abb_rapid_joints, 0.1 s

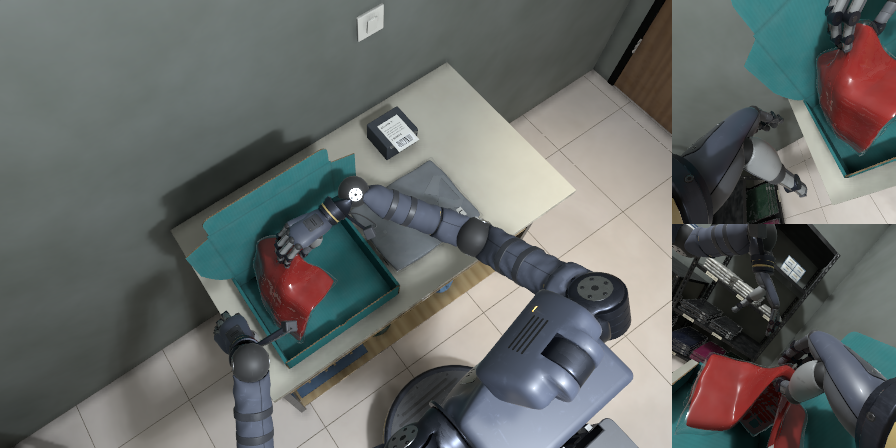R joints 57 0 -41 65 91 -62 -54, 584 162 1104, 1 57 -82, 2 82 57, 20, tips 14 30 123, 19 66 125, 4 65 125, -13 64 122, -28 63 109. L joints 27 61 -10 120 55 -88 31, 499 351 1092, 0 0 -100, -100 0 0, 96, tips 15 12 123, 21 -106 124, 4 -106 125, -13 -107 122, -28 -104 102. Torso joints 776. Base. Camera 102 300 2336, 36 -20 -91, -61 -79 -6
T_ROB_R: MoveAbsJ [57.3,0.1,-40.5,65.0,91.0,-62.3,-53.9], vmax, fine, tool0;
T_ROB_R: g_MoveTo 20.1;
T_ROB_R: Set_thumb [14.2,30.4,123.3];
T_ROB_R: Set_index [19.0,65.6,125.5];
T_ROB_R: Set_middle [4.0,65.4,125.4];
T_ROB_R: Set_ring [-12.8,63.9,121.7];
T_ROB_R: Set_little [-28.0,62.8,109.0];
T_ROB_L: MoveAbsJ [27.4,61.1,-10.4,120.3,55.0,-88.0,31.2], vmax, fine, tool0;
T_ROB_L: g_MoveTo 96.0;
T_ROB_L: Set_thumb [15.1,12.0,123.1];
T_ROB_L: Set_index [21.1,-105.7,124.2];
T_ROB_L: Set_middle [4.0,-106.2,125.3];
T_ROB_L: Set_ring [-12.5,-106.9,121.5];
T_ROB_L: Set_little [-28.1,-104.4,102.2];
Set_torso [775.8];
Set_base [0.0,0.0,0.0];

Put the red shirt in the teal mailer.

T_ROB_R: MoveAbsJ [54.6,2.6,-39.6,66.8,91.9,-63.1,-56.1], vmax, fine, tool0;
T_ROB_R: g_MoveTo 5.3;
T_ROB_R: Set_thumb [13.2,64.4,108.3];
T_ROB_R: Set_index [19.8,41.5,116.1];
T_ROB_R: Set_middle [4.6,54.0,120.6];
T_ROB_R: Set_ring [-12.1,57.5,119.5];
T_ROB_R: Set_little [-27.5,61.7,109.0];
T_ROB_L: MoveAbsJ [27.6,61.0,-10.5,120.4,54.9,-88.1,31.2], vmax, fine, tool0;
Set_base [-0.1,0.0,0.0];
